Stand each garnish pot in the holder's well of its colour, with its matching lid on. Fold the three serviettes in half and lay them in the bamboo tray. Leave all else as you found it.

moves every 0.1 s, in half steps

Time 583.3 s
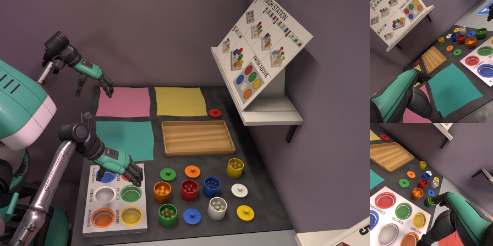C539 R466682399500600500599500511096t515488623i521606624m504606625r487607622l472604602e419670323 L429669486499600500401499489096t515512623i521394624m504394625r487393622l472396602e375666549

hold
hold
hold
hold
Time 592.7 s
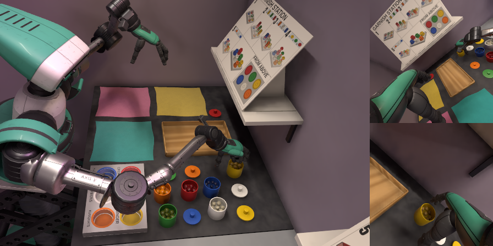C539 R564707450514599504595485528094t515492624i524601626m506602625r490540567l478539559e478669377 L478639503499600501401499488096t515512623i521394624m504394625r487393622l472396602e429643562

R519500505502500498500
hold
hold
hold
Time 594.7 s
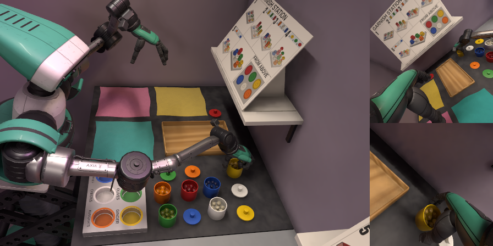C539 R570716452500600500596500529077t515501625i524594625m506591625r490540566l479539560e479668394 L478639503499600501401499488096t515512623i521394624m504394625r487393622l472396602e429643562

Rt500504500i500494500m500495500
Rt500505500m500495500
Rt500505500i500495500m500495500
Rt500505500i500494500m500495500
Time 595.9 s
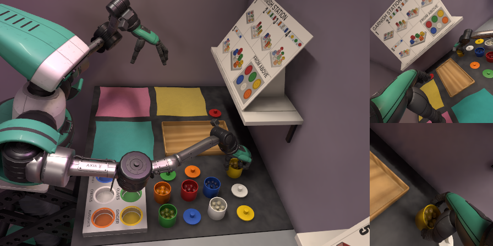C539 R570716452500600500596500529054t515511624i524580625m506580625r490540564l479539558e479668394 L478639503499600501401499488096t515512623i521394624m504394625r487393622l472396602e429643562

Rm500493499r500500497
Rt501516498i499492499m500491498r500500497l501501497
hold
Rr500500497
Rr500500497l500500498
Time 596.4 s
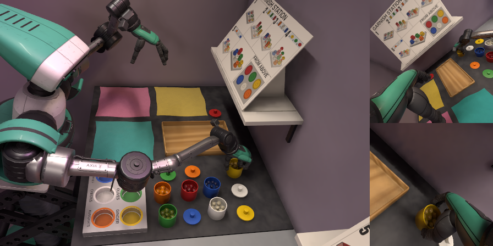C539 R570716452500600500596500529053t515511624i524580625m506580625r491540560l479540554e479668394 L478639503499600500401499488096t515512623i521394624m504394625r487393622l472396602e429643562

hold
R500494500r499501497l500500498
R498486500
R494476499
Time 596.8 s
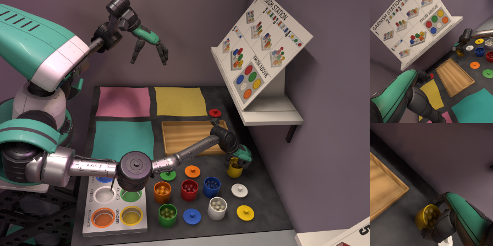C539 R570715452500600500596500529053t515511624i524580625m506580625r490541557l479540552e479667394 L478639503499600500401499488096t515512623i521394624m504394625r487393622l472396602e429643562

R488470498r500501499l500501499
R475462498
R461456494
R448452491r500501499l500501499
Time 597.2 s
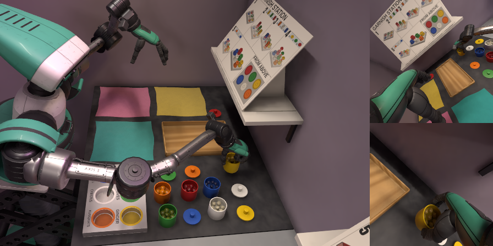C539 R564707451500600500596500529053t515511624i524580625m506580625r490542557l478541551e479666387 L478639503499600500401499488096t515512623i521394624m504394625r487393622l472396602e429643562

R440452489
R435456487
R437462481
R439468466500496502500
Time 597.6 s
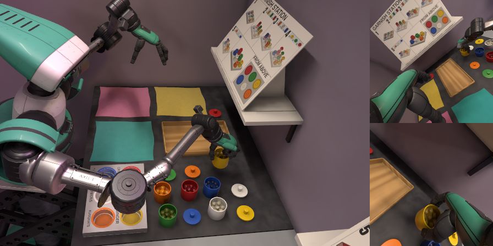C539 R552699447501600500596499529053t515511624i524580625m506580625r490542556l478542551e478664374 L478639503499600500401499488096t515512623i521394624m504394625r487393622l472396602e429643562

R440470450500490502500
R438474434500488502500e470506415
R438476424500486502500
R438484420500486502500
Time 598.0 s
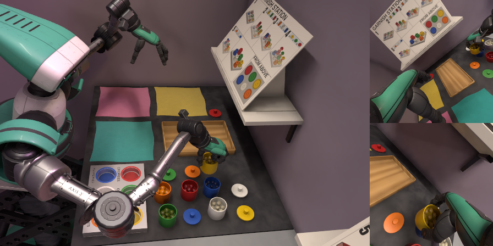C539 R539694434501600500593499537053t515511624i524580625m506580625r490542556l478542551e472665357 L478639503499600500401499488096t515512623i521394624m504394625r487393622l472396602e429644562

R438488422500486502500
R437494428498488502500
R438496432498488502500
R438500434500490502500
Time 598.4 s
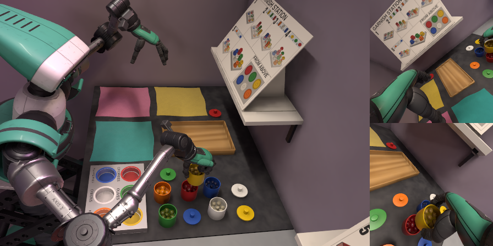C539 R526693419501600500589499545053t515511624i524580625m506580625r490542556l478542551e461664340 L478639503499600500401499488096t515512623i521394624m504394625r487393622l472396602e429644562

R438502432500490502500
R438506432500490502500
R440508436500490500500
R452510448500492502500
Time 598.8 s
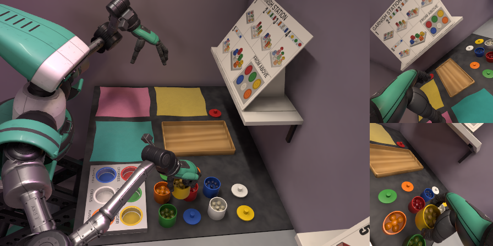C539 R514695405501600500586499550053t515511624i524580625m506580625r490542556l478542551e445662327 L478639503499600500401499488096t515512623i521394624m504394625r487393622l472396602e429644562

R466508462498494502500
R483504480
hold
hold
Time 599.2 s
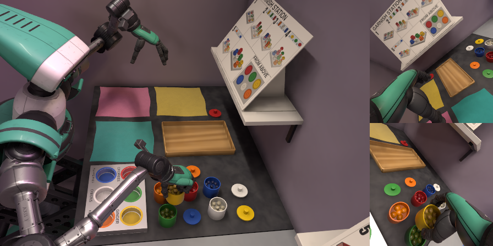C539 R511696402500600500585500552053t515511624i524580625m506580625r490542556l478542551e438661323 L478639503499600500401499488096t515512623i521394624m504394625r487393622l472396602e429644562

R500498500
hold
hold
B496499500
B485498500
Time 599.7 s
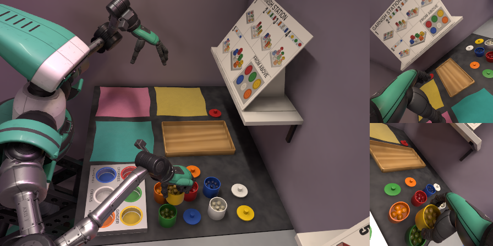C539 R510696402500600499585501552053t515511624i524580625m506580625r490542556l478542551e438661323 L477639503499600500401499488096t515512623i521394624m504394625r487393622l472396602e428644561

B469496500
B455494500
B446492500
B444492500
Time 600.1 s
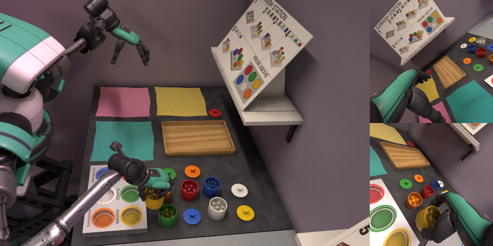C539 R491695396500600500585500552052t516512624i524578625m506580625r490542556l478542551e422661318 L457638497499600501401499488096t515512623i521394624m504394625r487393622l472396602e412644557

B448492501
B458494501
B472496500
hold
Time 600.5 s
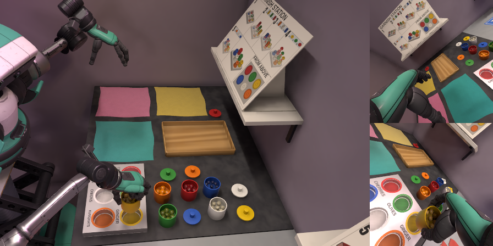C539 R475695392500600500585500552052t516512624i524578625m506580625r490542556l478542551e405661314 L442638493500600501401500488096t515512623i521394624m504394625r487393622l472396602e395644552

hold
hold
hold
hold
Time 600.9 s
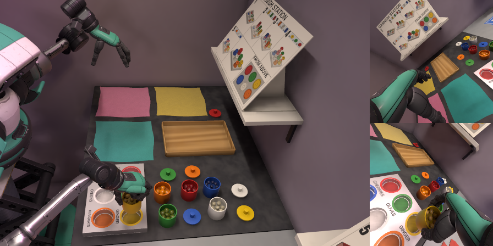C539 R477696393500600500585500552052t516512624i524578625m506580625r490542556l478542551e404661314 L444639494499600500401499488096t515512623i521394624m504394625r487393622l472396602e394644552

hold
hold
hold
hold
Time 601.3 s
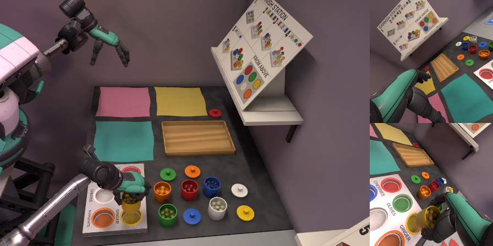C539 R476696392500600500585500552052t516512624i524578625m506580625r490542556l478542551e404661314 L443639494499600501401499488096t515512623i521394624m504394625r487393622l472396602e394644552

hold
R498500500
R498508500
R498518502
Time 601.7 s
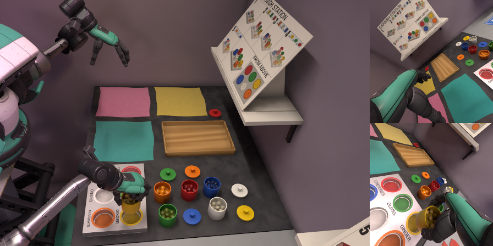C539 R476697393500600500585500552052t516512624i524578625m506580625r490542556l478542551e404661314 L443639494499600501401499488096t515512623i521394624m504394625r487393622l472396602e394644552

R498528502
R496536503
R496540503
R496540503
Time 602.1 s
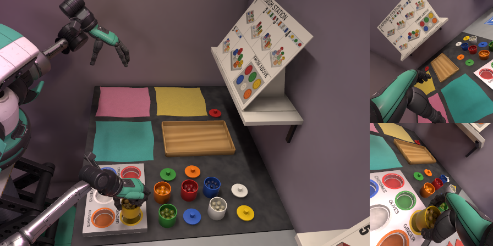C539 R476705393500600500585500552052t516512624i524578625m506580625r490542556l478542551e403662313 L443639494499600501401499488096t515512623i521394624m504394625r487393622l472396602e394644552

R496530503
R496520503
R498510500
hold
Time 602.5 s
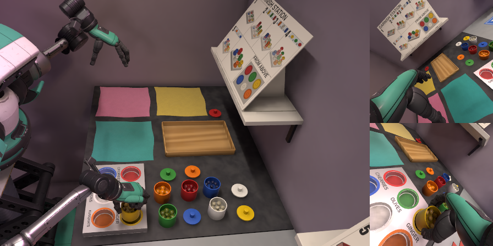C539 R475709393500600500585500552052t516512624i524578625m506580625r490542556l478542551e403663313 L443639494499600501401499488096t515512623i521394624m504394625r487393622l472396602e394644552

hold
R500498500
hold
R500502500
R502506500
R502510500
R500510500
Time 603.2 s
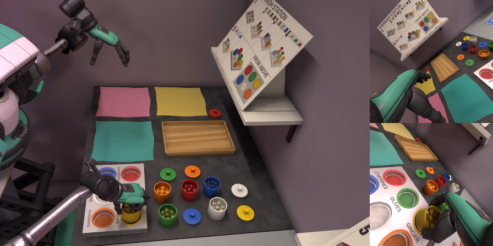C539 R476710393500600500585500552052t516512624i524578625m506580625r490542556l478542551e403664313 L443639494499600501401499488096t515512623i521394624m504394625r487393622l472396602e394644552

R498510500
R500510500
R500512500
R498512500
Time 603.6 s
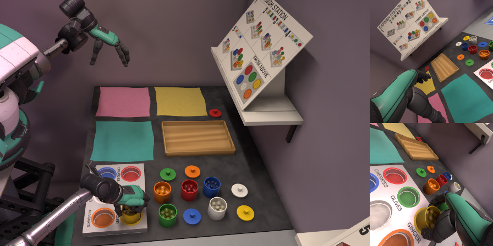C539 R476713393500600500585500552052t516512624i524578625m506580625r490542556l478542551e403664313 L443639494499600501401499488096t515512623i521394624m504394625r487393622l472396602e394644552

R498508500
hold
R500498500
hold
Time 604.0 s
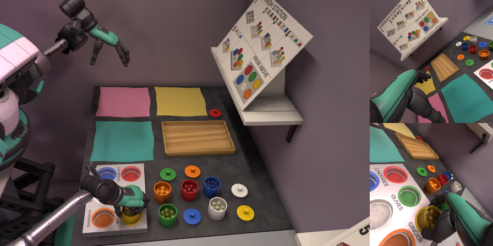C539 R476714393500600500585500552052t516512624i524578625m506580625r490542556l478542551e403664313 L443639494499600501401499488096t515512623i521394624m504394625r487393622l472396602e394644552

hold
hold
Rt499515498i500495499m500492499
hold
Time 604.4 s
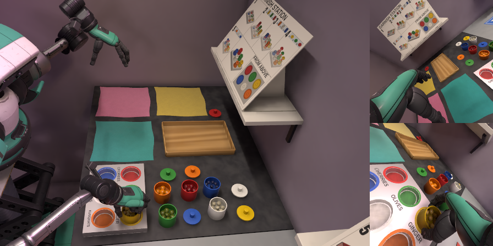C539 R476714393500600500585500552052t515512624i524578625m506580625r490542556l478542551e403664314 L443639494499600501401499488096t515512623i521394624m504394625r487393622l472396602e394644552

hold
R498502500
R498506500
R498508500
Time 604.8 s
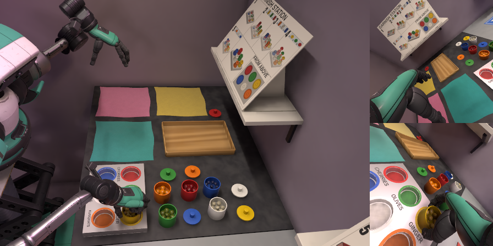C539 R476715393500600499585500552052t514512624i524579625m506581626r490542556l478542551e403665313 L443639494499600501401499488096t515512623i521394624m504394625r487393622l472396602e394644552

R500508500
R500506500t502514499i499494500
hold
hold
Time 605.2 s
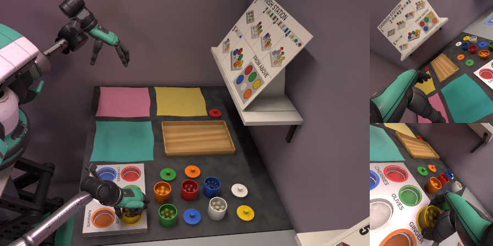C539 R476715393500600500585500552052t515512624i524579625m506581626r490542556l478542551e403665314 L443639494499600500401499488096t515512623i521394624m504394625r487393622l472396602e394644552

Rt500507499i500497499m500495499
Rt499500500i500500499m500500501
Rt499499500i500501500m500501500
Rt499499500i500502500m500502500
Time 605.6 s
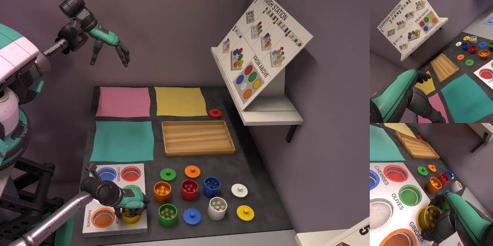C539 R476716393500600500585500552056t515510624i524580625m506582626r490542556l478542551e403665314 L443639494499600501401499488096t515512623i521394624m504394625r487393622l472396602e394644552

Rt500499500i500503501m500502500
Rt500498500i500503500m500503500
Rt500492500i500509500m500508500r500500503l500499503
Rt500491500i500511500m500510500r500499504
Rr500497504l501498506
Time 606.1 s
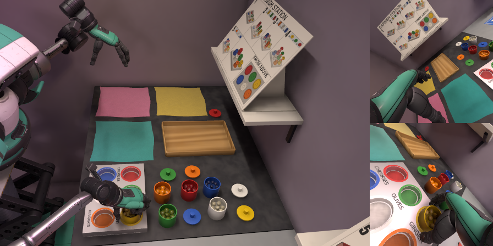C539 R476716393500600499585500552074t515502624i524591626m507591626r490542559l478541553e403665314 L443639494499600501401499488096t515512623i521394624m504394625r487393622l472396602e394644552

Rm500504499r500498505l500499503
Rr500500504l500500503
Rr500500504l500500502
hold
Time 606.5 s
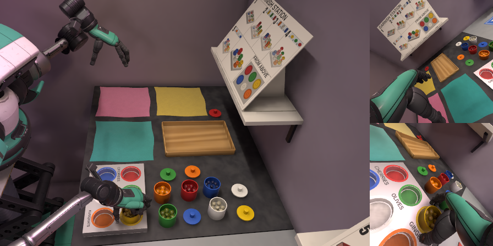C539 R476716393500600500585500552078t515500624i524593626m507593625r490540564l478540557e403665314 L443639494499600501401499488096t515512623i521394624m504394625r487393622l472396602e394644552

Rr500500502
Rl500500501
Rr500500501
hold
R498492500
R498480500l501499501
R500464500
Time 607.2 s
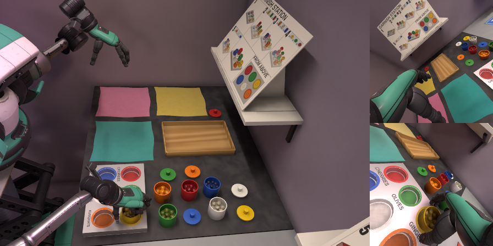C539 R475714393500600500585500552078t515500624i524593626m507594625r490540566l478540559e403664313 L443639494499600501401499488096t515512623i521394624m504394625r487393622l472396602e394644552

R500454500
R512452498t500498500i499503500m500502500
R530456498500504500500
R554462498500506500500t500497500i500504500m500504500
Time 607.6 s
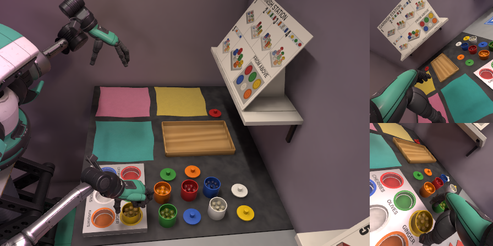C539 R478705393500600500586500551081t515499624i524595626m507595625r490540566l479539559e405663314 L443638494499600501401499488096t515512623i521394624m504394625r487393622l472396602e394644552

R573474500500508500500
R581486500500508500500
R575498499500506500500e545506530
R567506500500506498500
